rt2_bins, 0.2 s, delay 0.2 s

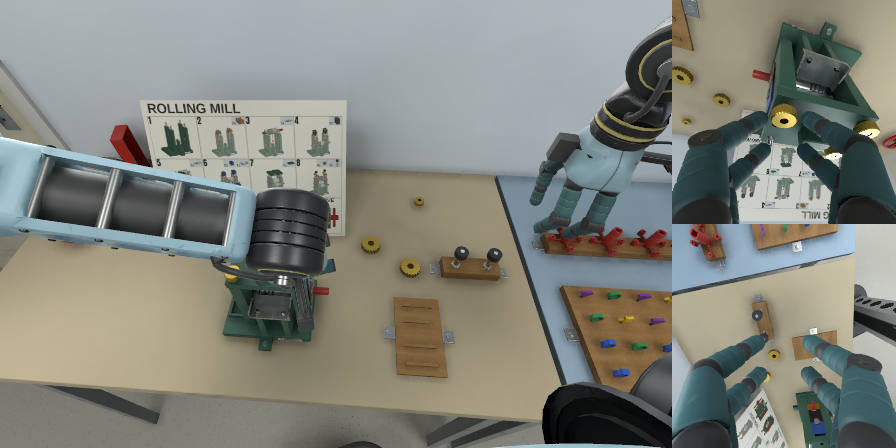R 331 -400 1129, 1 0 -100, -86 50 0, 36, tips 19 -26 131, 19 26 131, -19 26 131, -19 -26 131. L 400 -36 1055, 44 -2 -90, 5 100 0, 31, tips 18 24 131, 19 -23 131, -19 -22 131, -19 22 130. Base. Camera 126 -22 1485, 60 -17 -78, -28 -96 0

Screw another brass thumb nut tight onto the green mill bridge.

0 128 128 128 128 128 128 174 128 128 128 128 128 128 128 128 128 128 128 128 125 131 130 127 128 216 185 128 128 128 128 128 128 128 128 128 128 128 128 128 128 128
